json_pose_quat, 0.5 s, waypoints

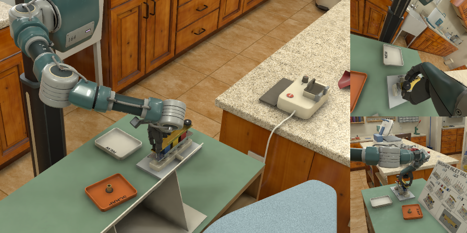R 537 -97 960, 0 1 -100, -78 62 1, 29, tips 16 25 124, 24 68 125, 7 69 126, -10 40 66, -21 39 59. Base. Camera 1312 -1154 2045, -45 67 -59, 81 59 5
{"arm": {"position": [0.537, -0.097, 0.960], "rotation": [0.000, -0.433, 0.901, 0.005], "gripper": 0.029, "thumb": [0.016, 0.025, 0.124], "index": [0.024, 0.068, 0.125], "middle": [0.007, 0.069, 0.126], "ring": [-0.010, 0.040, 0.066], "little": [-0.021, 0.039, 0.059]}, "base": [0.000, 0.000, 0.000]}

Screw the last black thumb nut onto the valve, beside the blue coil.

{"arm": {"position": [0.538, -0.099, 0.960], "rotation": [-0.004, -0.787, 0.617, 0.004], "gripper": 0.019, "thumb": [0.015, 0.026, 0.125], "index": [0.024, 0.062, 0.126], "middle": [0.007, 0.061, 0.126], "ring": [-0.010, 0.040, 0.065]}}
